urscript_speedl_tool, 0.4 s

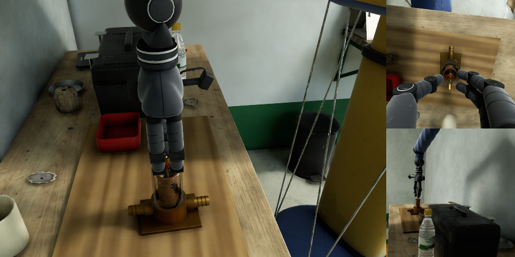R -53 360 448, 0 100 0, 16 0 -99, 29, tips 0 -28 176, 15 24 178, -15 24 178. Camera 531, -1 56 83, 100 1 0

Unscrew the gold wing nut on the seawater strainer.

speedl(in_tool([-0.001, -0.004, -0.002, 0.00, 0.00, 0.00]), a=5)
rq_move(229)
set_thumb([0.000, 0.010, 0.000])
set_index([0.000, -0.012, 0.000])
set_middle([0.000, -0.012, 0.000])
